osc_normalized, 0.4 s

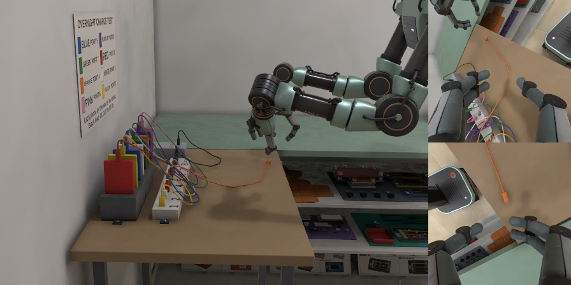R 496 -209 947, 3 1 -100, 95 -32 2, 42, tips 0 -36 135, 12 22 131, -12 24 131. L 516 117 1023, 9 -67 -73, -59 55 -58, 46, tips 0 38 146, 12 -25 147, -12 -25 147. Base. Camera 349 1459 1398, 22 -94 -27, -97 -23 1

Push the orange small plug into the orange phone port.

[0.085, 0.047, -0.088, -0.009, 0.018, 0.030, 0.61, 0.000, 0.051, -0.007, 0.000, -0.016, 0.002, 0.000, -0.023, 0.002, 0.146, -0.011, 0.056, -0.033, 0.013, -0.027, 0.65, 0.000, -0.069, -0.002, 0.000, 0.018, -0.003, 0.000, 0.018, -0.003, 0.000, 0.000, 0.000]
